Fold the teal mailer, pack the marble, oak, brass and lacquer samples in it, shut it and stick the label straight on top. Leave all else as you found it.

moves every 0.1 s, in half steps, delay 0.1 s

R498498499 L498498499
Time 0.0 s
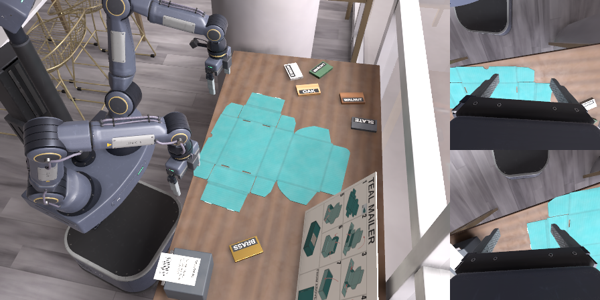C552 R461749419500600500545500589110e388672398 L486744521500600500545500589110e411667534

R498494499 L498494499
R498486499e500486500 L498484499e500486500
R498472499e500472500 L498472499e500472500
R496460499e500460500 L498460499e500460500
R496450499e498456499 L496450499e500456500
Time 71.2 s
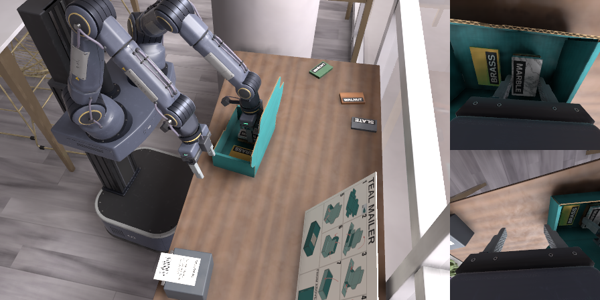C552 R476744428524597491537500593079e415630460 L515771480508600497536500593055e458658503

hold
hold
hold
hold
L497492501
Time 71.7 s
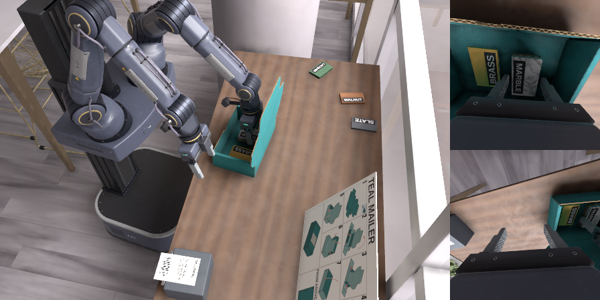C552 R476744428524597491537500593079e415630460 L515772480508600497536500593068e458659503

L497456501
L499416504e467460519
L499398516501496498500
L499406537501490496500
L499438567502482494500
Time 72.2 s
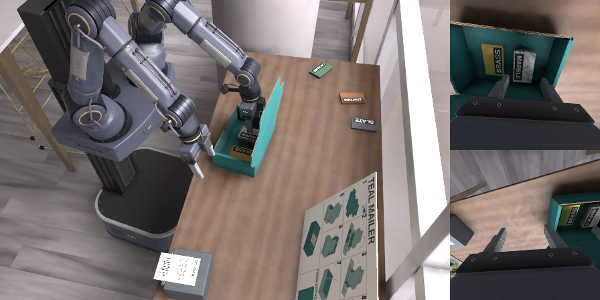C552 R476744428524597491537500593079e415631460 L515755482509600497534500594068e452652507

L500470592502476492503
L500488605501474492500
L503494610501474492506
L508496607503474490500e496482524
L515498604503474490500e503490516
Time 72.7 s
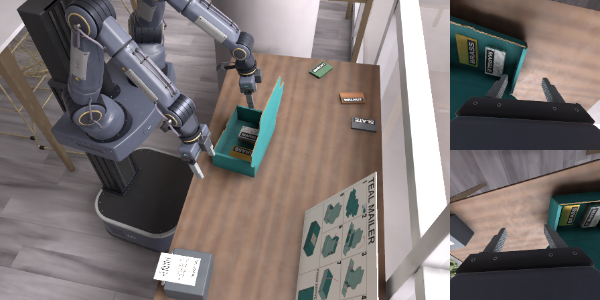C552 R476744428524597491537500593079e415631460 L516749507516599500513497599074e447641517

L536502591502474492500
L560506582502472492504
L577510573503472490500
L583510562503474490500
L586510559501474490500
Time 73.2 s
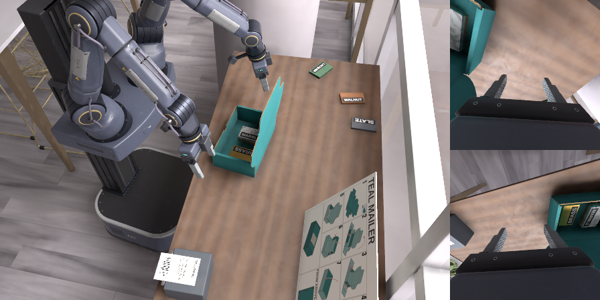C552 R476744428524597491537500593079e415630460 L530751529523597507488495599078e455642520

L588510560501474490500
L588510560501474490500
L588510560503474490503
L584510558501474490500
L588512560501472490500
